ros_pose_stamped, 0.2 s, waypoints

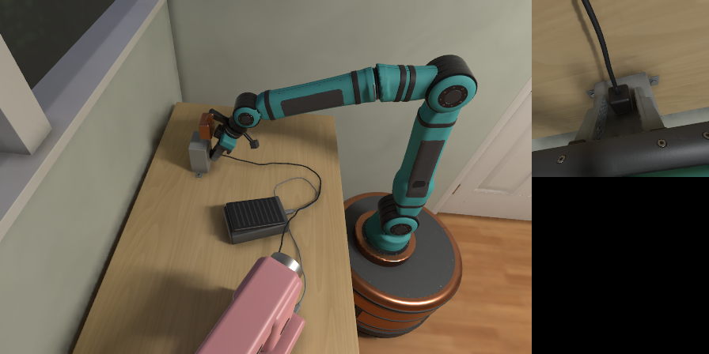R 777 -34 61, 48 -2 -88, 4 100 0, 37. Base. Camera 623 782 879, -2 -66 -75, -100 -4 6
pose: {position: {x: 0.7773, y: -0.0343, z: 0.0614}, orientation: {x: 0.019, y: 0.968, z: -0.005, w: 0.249}}
gripper: {position: 0.0371}
base: {forward: 0.0000, left: 0.0000, turn_left: 0.000}

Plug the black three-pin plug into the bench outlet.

pose: {position: {x: 0.7770, y: -0.0341, z: 0.0617}, orientation: {x: 0.023, y: 0.967, z: -0.006, w: 0.252}}
gripper: {position: 0.0508}
base: {forward: -0.0008, left: -0.0004, turn_left: 0.000}
